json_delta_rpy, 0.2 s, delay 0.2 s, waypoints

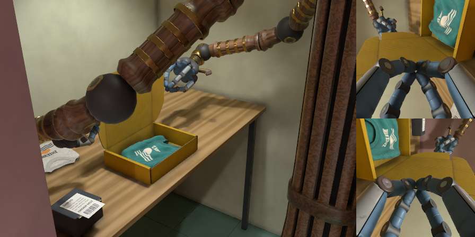R 676 -56 221, -16 94 -31, 66 33 68, 8, tips 0 -14 179, 14 0 179, 0 14 179, -14 0 179. L 601 384 222, 16 -94 -31, -73 10 -67, 5, tips 0 13 178, 12 0 177, 0 -12 177, -12 0 177. Base. Camera -461 1039 829, 64 -64 -43, -71 -70 -1

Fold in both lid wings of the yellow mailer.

{"right": {"position": {"x": 0.5, "y": -0.2, "z": -0.9}, "rotation": {"roll": -0.1, "pitch": 0.0, "yaw": -0.9}, "thumb": {"thumb_x": 0.0, "thumb_y": -0.3, "thumb_z": -0.3}, "index": {"index_x": -0.3, "index_y": 0.2, "index_z": 0.0}, "middle": {"middle_x": 0.3, "middle_y": -0.2, "middle_z": 0.0}, "ring": {"ring_x": -0.4, "ring_y": -0.4, "ring_z": -0.2}}, "left": {"position": {"x": 0.2, "y": -0.2, "z": -0.2}, "rotation": {"roll": 0.0, "pitch": 0.0, "yaw": 0.6}, "grip": 0.01, "thumb": {"thumb_x": 0.0, "thumb_y": -0.9, "thumb_z": -0.4}, "index": {"index_x": -2.1, "index_y": 0.0, "index_z": -1.2}, "middle": {"middle_x": 0.0, "middle_y": 2.0, "middle_z": -1.0}, "ring": {"ring_x": 1.1, "ring_y": 0.0, "ring_z": -1.2}}, "base": {"forward": -0.2, "left": 0.1, "turn_left": 0.0}}
